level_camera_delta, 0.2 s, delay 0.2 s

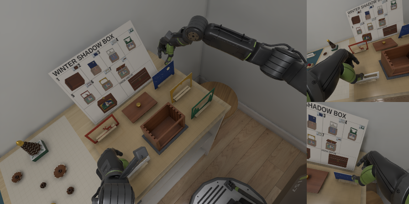R -40 571 582, -33 93 -17, -52 -3 85, 20, tips 15 22 124, 15 71 125, 6 44 74, -10 40 66, -22 39 59. L -177 565 144, 16 95 27, 79 5 -61, 20, tips 15 -22 124, 15 -71 126, 6 -43 74, -10 -41 66, -21 -39 60. Base. Camera 728, -13 84 53, 99 15 0

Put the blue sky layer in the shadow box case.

R498516493500499501493t500505500i500495500m500500500r500500499l500500500 L500500500500500500499t500500500i500500499m500500500r500500500l500500500
